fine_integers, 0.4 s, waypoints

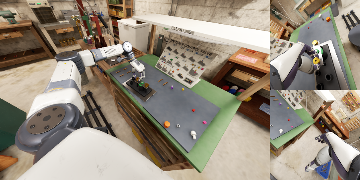R 290 -346 1195, 0 0 -100, 100 0 0, 96, tips 15 -12 123, 21 106 124, 4 106 125, -13 107 122, -28 104 102. L 550 349 963, 0 -1 -100, -11 99 -1, 18, tips 14 -28 124, 24 -61 125, 6 -61 125, -10 -43 56, -22 -42 51. Base. Head 37 47. Camera 114 48 1402, 54 41 -73, 60 -80 0
29007,-34563,119476,-22209,-22212,6,9600,1495,-1203,12307,2111,10564,12424,395,10632,12533,-1254,10668,12163,-2813,10436,10223,54967,34937,96290,1805,-31311,121,1836,1432,-2795,12424,2439,-6117,12525,608,-6144,12455,-992,-4302,5589,-2200,-4202,5059,0,0,0,6463,8199

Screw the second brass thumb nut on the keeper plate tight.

28941,-34574,119492,-22214,-22214,-2,9600,1492,-1200,12307,2113,10562,12425,393,10631,12533,-1256,10665,12164,-2814,10435,10224,55000,35043,96264,11949,-29050,-61,2820,1492,-2324,12429,2440,-6725,12528,597,-6666,12461,-1012,-4264,5550,-2163,-4201,5055,7,16,-3,6448,8202
